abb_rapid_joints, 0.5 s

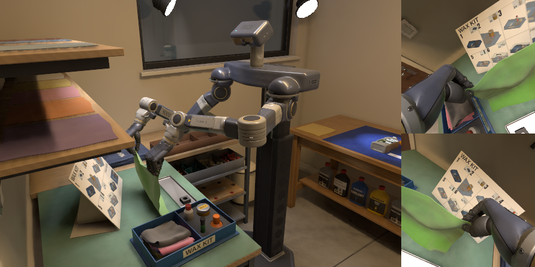R joints 38 51 -46 90 36 -86 21, 587 -219 1031, -1 14 -99, 100 1 -1, 0, tips 16 38 125, 25 49 125, 5 48 126, -10 43 56, -22 41 51. L joints 21 89 -93 85 56 -66 70, 579 18 1030, 0 -9 -100, -100 7 0, 0, tips 14 -39 125, 24 -49 125, 4 -47 126, -10 -43 56, -22 -42 51. Torso joints 640. Base. Camera 955 988 1576, -49 -80 -35, -85 53 -3
T_ROB_R: MoveAbsJ [38.4,51.0,-45.8,90.2,36.0,-85.7,20.8], vmax, fine, tool0;
T_ROB_R: g_MoveTo 0.0;
T_ROB_R: Set_thumb [15.7,38.0,125.1];
T_ROB_R: Set_index [25.5,48.9,125.3];
T_ROB_R: Set_middle [4.8,48.0,126.2];
T_ROB_R: Set_ring [-10.1,42.6,55.8];
T_ROB_R: Set_little [-21.6,41.3,51.0];
T_ROB_L: MoveAbsJ [21.2,88.6,-93.4,85.5,56.2,-66.1,70.3], vmax, fine, tool0;
T_ROB_L: g_MoveTo 0.0;
T_ROB_L: Set_thumb [14.2,-38.8,124.9];
T_ROB_L: Set_index [24.2,-49.0,125.3];
T_ROB_L: Set_middle [4.1,-47.4,126.0];
T_ROB_L: Set_ring [-10.4,-43.3,55.6];
T_ROB_L: Set_little [-22.0,-41.8,51.0];
Set_torso [639.6];
Set_base [0.0,0.0,0.0];

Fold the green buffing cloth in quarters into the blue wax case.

T_ROB_R: MoveAbsJ [36.5,52.8,-45.2,86.4,36.3,-84.2,20.3], vmax, fine, tool0;
T_ROB_R: g_MoveTo 0.6;
T_ROB_R: Set_thumb [16.9,55.8,118.9];
T_ROB_R: Set_index [21.6,40.1,122.3];
T_ROB_R: Set_middle [5.0,39.3,121.4];
T_ROB_R: Set_ring [-10.3,42.9,55.4];
T_ROB_R: Set_little [-21.2,41.3,51.1];
T_ROB_L: MoveAbsJ [20.8,88.4,-93.2,84.2,56.3,-65.7,69.4], vmax, fine, tool0;
T_ROB_L: Set_thumb [16.8,-56.5,118.5];
T_ROB_L: Set_index [21.4,-40.9,122.3];
T_ROB_L: Set_middle [4.9,-39.4,121.7];
T_ROB_L: Set_ring [-10.6,-43.0,55.5];
T_ROB_L: Set_little [-21.2,-40.9,51.6];
Set_base [0.0,0.1,0.0];
